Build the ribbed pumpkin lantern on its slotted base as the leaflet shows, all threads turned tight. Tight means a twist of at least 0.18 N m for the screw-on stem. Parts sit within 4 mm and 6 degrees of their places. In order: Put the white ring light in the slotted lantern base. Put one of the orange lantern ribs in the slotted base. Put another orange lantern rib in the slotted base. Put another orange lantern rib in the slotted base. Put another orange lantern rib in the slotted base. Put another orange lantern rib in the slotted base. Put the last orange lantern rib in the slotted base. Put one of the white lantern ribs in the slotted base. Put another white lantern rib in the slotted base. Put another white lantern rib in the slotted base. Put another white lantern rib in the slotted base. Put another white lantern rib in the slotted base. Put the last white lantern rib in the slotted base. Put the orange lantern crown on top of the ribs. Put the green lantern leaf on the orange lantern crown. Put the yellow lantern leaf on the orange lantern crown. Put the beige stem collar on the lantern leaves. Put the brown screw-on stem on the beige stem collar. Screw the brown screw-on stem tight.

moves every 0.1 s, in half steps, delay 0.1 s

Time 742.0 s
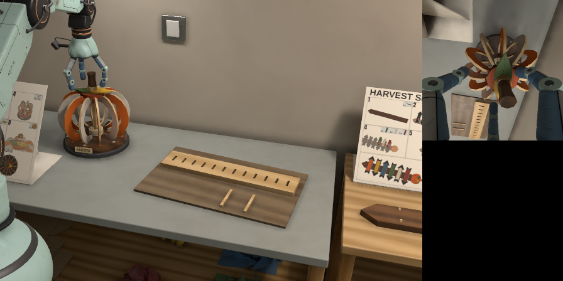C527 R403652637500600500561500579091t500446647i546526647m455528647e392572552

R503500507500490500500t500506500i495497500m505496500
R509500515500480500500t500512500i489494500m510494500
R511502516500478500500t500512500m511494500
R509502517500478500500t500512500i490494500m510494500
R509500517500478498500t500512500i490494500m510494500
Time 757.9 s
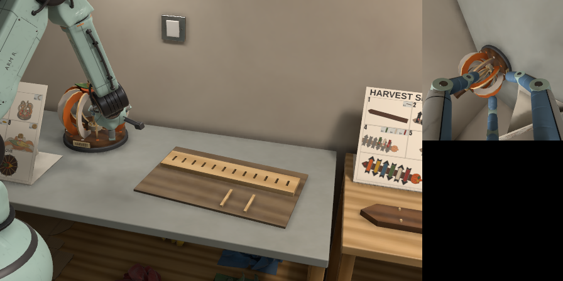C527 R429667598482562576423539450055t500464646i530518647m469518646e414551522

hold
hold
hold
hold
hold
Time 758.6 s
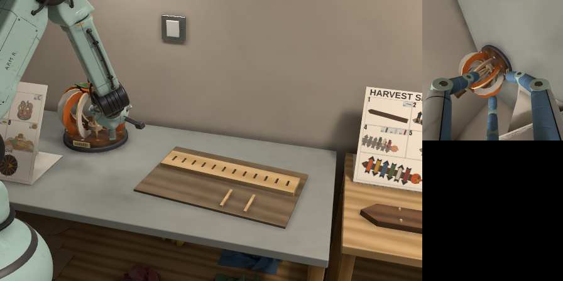C527 R429667598482562576423539450055t500464646i530518647m469518646e414550521

done
